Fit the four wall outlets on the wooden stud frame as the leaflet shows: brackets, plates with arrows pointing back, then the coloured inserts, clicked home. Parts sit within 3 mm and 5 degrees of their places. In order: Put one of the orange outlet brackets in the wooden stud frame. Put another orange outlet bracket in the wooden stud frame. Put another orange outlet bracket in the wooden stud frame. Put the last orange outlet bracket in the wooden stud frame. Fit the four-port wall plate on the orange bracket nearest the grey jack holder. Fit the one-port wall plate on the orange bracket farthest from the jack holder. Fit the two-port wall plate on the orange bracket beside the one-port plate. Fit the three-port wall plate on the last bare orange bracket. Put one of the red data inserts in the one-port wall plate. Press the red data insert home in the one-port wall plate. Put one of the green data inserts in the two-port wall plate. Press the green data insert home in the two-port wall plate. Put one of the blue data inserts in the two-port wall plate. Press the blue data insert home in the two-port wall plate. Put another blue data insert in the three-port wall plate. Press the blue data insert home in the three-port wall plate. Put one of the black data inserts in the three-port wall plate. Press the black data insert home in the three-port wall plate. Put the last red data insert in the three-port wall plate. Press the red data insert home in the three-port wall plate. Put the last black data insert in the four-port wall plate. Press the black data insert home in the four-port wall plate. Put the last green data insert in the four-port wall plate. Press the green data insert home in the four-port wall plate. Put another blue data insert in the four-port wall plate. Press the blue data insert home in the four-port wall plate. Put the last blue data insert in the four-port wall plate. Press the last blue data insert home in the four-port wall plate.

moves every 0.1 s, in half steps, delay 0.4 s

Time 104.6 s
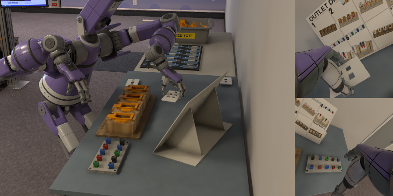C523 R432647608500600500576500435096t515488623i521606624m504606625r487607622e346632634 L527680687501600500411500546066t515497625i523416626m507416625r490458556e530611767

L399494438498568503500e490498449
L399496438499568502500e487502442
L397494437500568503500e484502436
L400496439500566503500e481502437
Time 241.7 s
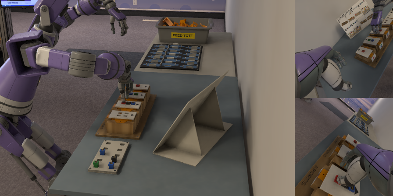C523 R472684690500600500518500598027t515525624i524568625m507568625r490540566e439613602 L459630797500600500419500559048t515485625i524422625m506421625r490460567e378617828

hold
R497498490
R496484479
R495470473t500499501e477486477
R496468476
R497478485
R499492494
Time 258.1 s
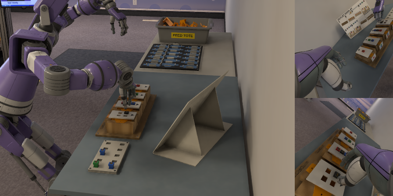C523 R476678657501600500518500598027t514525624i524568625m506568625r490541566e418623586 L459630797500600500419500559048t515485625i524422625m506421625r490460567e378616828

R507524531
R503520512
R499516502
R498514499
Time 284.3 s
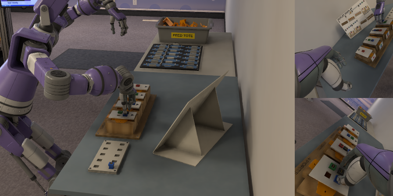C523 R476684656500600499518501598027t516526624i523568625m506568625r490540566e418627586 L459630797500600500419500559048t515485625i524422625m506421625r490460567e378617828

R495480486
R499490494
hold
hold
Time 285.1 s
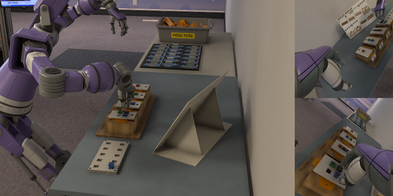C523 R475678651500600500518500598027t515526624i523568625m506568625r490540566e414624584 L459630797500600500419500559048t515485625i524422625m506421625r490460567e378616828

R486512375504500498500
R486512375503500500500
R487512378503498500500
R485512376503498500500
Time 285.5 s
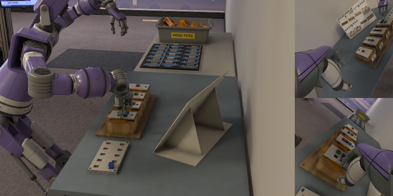C523 R472680632500600502518498598027t515526624i523568625m506568625r490540566e405623580 L459630797500600500419500559048t515485625i524422625m506421625r490460567e378616828

R485512376504500498500
R486512375503500500500
R487512378503500500500
R487516383503500500500
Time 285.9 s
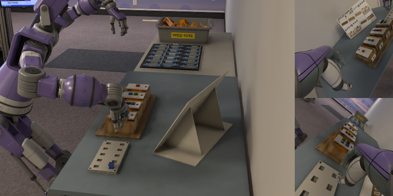C523 R469682607501600506517494598027t515526624i523568625m506568625r490540566e397621577 L459630797500600500419500559048t515485625i524422625m506421625r490460567e378616828

R488530405503500500500e546518516
R492542435
R499530469
R499514492
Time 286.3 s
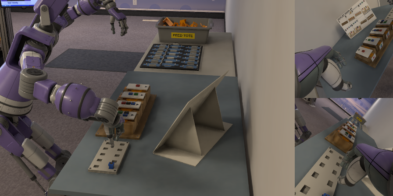C523 R466685581502600509517491598027t515526624i523568625m506568625r490540566e398623578 L459630797500600500419500559048t515485625i524422625m506421625r490460567e378616828

hold
hold
R503520502
R502538504
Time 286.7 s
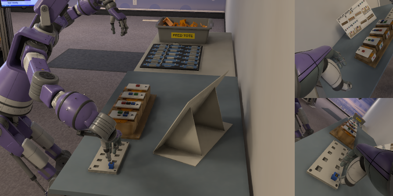C523 R465691570502599511517489598027t515526624i523568625m506568625r490540566e407627581 L459630797500600500419500559048t515485625i524422625m506421625r490460567e378617828

R502546507
R499540504t500502500i500498500m500498500
R500528503t500504499i500499500m500499500
R500516503t501508498i500497499m500497499r500500498
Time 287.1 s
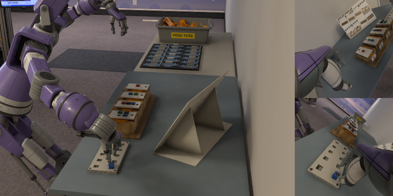C523 R465693570502599510517490598027t515526624i523568625m506568625r490540566e407627581 L459630797500600500419500559048t515485625i524422625m506421625r490460567e378617828

R502508501t500501500i501500500m500499500r500499500
Rt500503500i500498500m500498500r500500499
R500500500t500506499i500497500m500497499r500500497
Rt500500501i500497500m500498500r500500501
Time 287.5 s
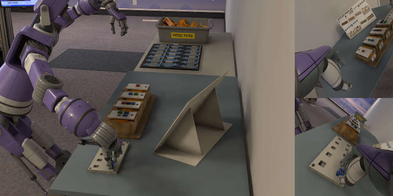C523 R465700571502599510517490598023t515528624i523567625m506567625r490540566e409631582 L459630797500600500419500559048t515485625i524422625m506421625r490460567e378617828

Rt500501501i500497501m500496501r500500502
R500498500t500499500i500501500m500501500
R500490500t501506498i500497499m500498499r500500499
R500480500t501510497i499495498m500496498r500500497
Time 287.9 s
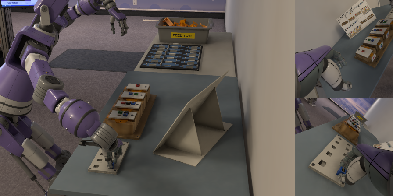C523 R465701571502599510517490598016t515533623i524564625m506564624r490540563e410631583 L459630797500600500419500559048t515485625i524422625m506421625r490460567e378617828

R500462500t501510498
R500452500t501509498r500500497
R500464500r500500497
Rt500509497i500495499m500495499
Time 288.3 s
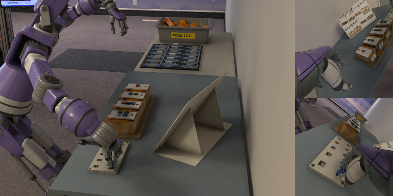C523 R465700571502600510517490598015t515533624i524563625m506563625r490540565e409631582 L459630797500600500419500559048t515485625i524422625m506421625r490460567e378617828

Rr500500497
R500500500
R499498507502500501500m500495498r500501497
R502490542505500504500
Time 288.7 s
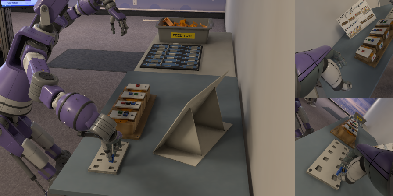C523 R465692571502600510517490598013t515534624i523562625m506562625r490540561e406627581 L459630797500600500419500559048t515485625i524422625m506421625r490460567e378617828

R505480581508500506500
R504474602509500505500t501510497r500501499
R504474605511500506500
R504476605511500506500
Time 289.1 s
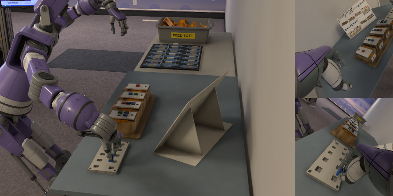C523 R465692572501599510517490598013t515534624i524562625m507562625r490541558e406627581 L459630797500600500419500559048t515485625i524422625m506421625r490460567e378617828

R504476608511500506500r500501499
R504476605509500507500
R504474608512500507500
R506474606511500506500
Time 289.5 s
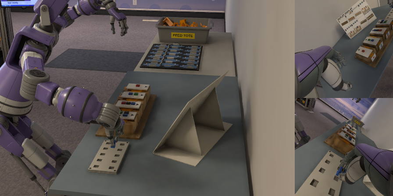C523 R466687593497599516518484597013t515534624i524562625m507562625r490542557e400624578 L459630797500600500419500559048t515485625i524422625m506421625r490460567e378617828

R504476608511500506500
R504476605511500506500e522496504
R504476605512500507500e527500508
R506474606511502506500
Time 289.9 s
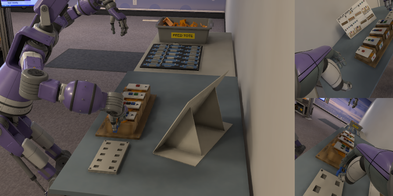C523 R467682615493597523519479596013t515534624i524562625m507562625r490543556e399623578 L459630797500600500419500559048t515485625i524422625m506421625r490460567e378617828

R503482599509502507500
R503506574508500503500
R501532544506500502500
R501532518
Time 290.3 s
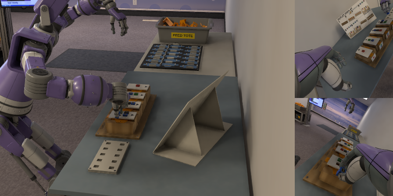C523 R468677637488595529520473594013t515534624i524562625m507562625r490543556e403623579 L459630797500600500419500559048t515485625i524422625m506421625r490460567e378617828

hold
hold
hold
R497506498510504490500
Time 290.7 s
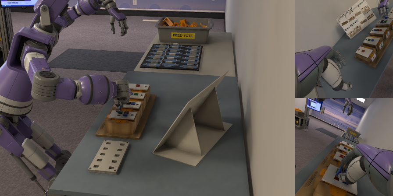C523 R468679651485593534521470593013t515534624i524562625m507562625r490543556e408626581 L459630797500600500419500559048t515485625i524422625m506421625r490460567e378617828

R497512495520506480500
R497514495518506484500
R500510497
R501504498
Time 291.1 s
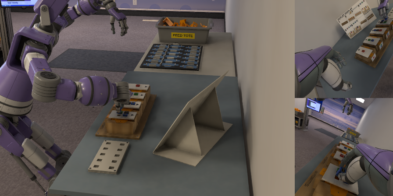C523 R468680651486593534521469593013t515534624i524562625m507562625r490543556e409627581 L459630797500600500419500559048t515485625i524422625m506421625r490460567e378617828

R504502495
hold
R501502498498500499500
R498504503489500494500
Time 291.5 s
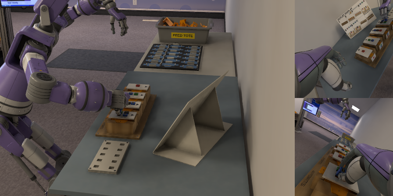C523 R468682650496590544521458588013t515534624i524562625m507562625r490543556e405627580 L459630797500600500419500559048t515485625i524422625m506421625r490460567e378617828

R495504506480500487500t502509498
R493506509474500482500
R494508511474500482500
R494506511477500484500
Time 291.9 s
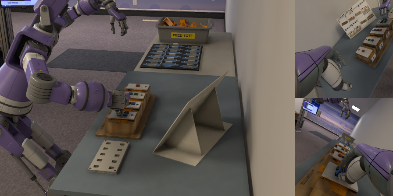C523 R468683650496590543521459589013t515534624i524562625m507562625r490543556e405628580 L459630797500600500419500559048t515485625i524422625m506421625r490460567e378617828

R495506509483500486500
hold
hold
R499500502500500500500t501510497i499496499m499495498
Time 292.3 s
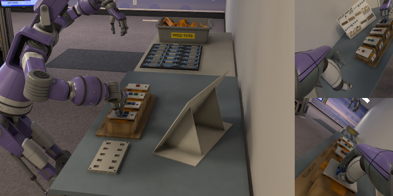C523 R468684651507596526516473595013t516534624i524562625m507562625r490543556e403625579 L459630797500600500419500559048t515485625i524422625m506421625r490460567e378617828

hold
hold
Rt501508497i499497499m500497498
R502502501t500503499i500499499m500499499
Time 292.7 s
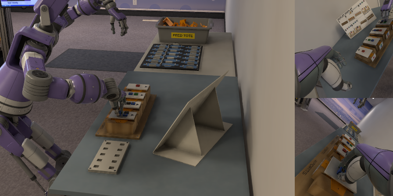C523 R467685651511597521515478596013t516534624i524562625m507562625r490543556e402625579 L459630797500600500419500559048t515485625i524422625m506421625r490460567e378617828

Rt500499500i500501500m500501500
Rt500499500i500502500m500501500
Rt500498500i500502500m500502500
Rt500498500i500503500m500503500
Rt500494500i500504500m500505500r500499502
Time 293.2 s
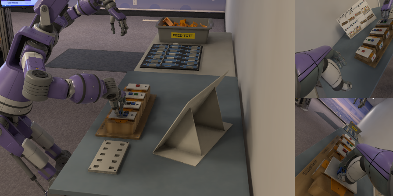C523 R467685652511597520515478596014t516533624i523562625m506562625r490543556e402625579 L459630797500600500419500559048t515485625i524422625m506421625r490460567e378617828

Rt500495500m500503500r500499505
Rm500502500r500499505
Rr500499506
R500498500496500502500t499498500r500499505
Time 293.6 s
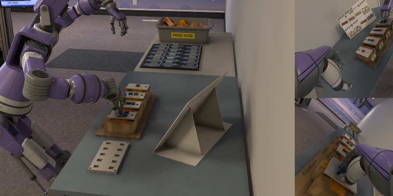C523 R467685652511597520515478596018t516531624i524564625m506564625r490543556e402625579 L459630797500600500419500559048t515485625i524422625m506421625r490460567e378617828

R499486504476500514500t499497500r500499504
R503474512459502524500t500498500e556492519
R509478527465504518500t500500501r500500501
R510490539t500501500r500500501
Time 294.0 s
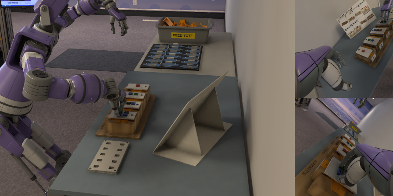C523 R467685652511597520515478596025t515527624i524567625m506567625r490541561e402625579 L459630797500600500419500559048t515485625i524422625m506421625r490460567e378617828

R503506528t500501500
R501514511
R499518502
R500516500
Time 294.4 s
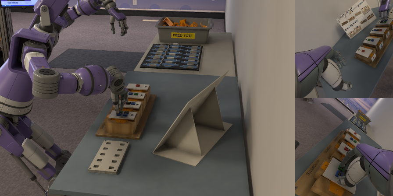C523 R468681654500600501518499598028t515525624i524567625m506568625r490540565e410624582 L459630797500600500419500559048t515485625i524422625m506421625r490460567e379617828

R500512500
R500512500
hold
hold
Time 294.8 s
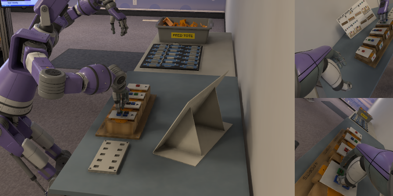C523 R468683657499600499518501598027t515526624i524567625m506568625r490540566e414625583 L459630797500600500419500559048t515485625i524422625m506421625r490460567e379617828

R499498489
R496484479
R497470475
R494466478
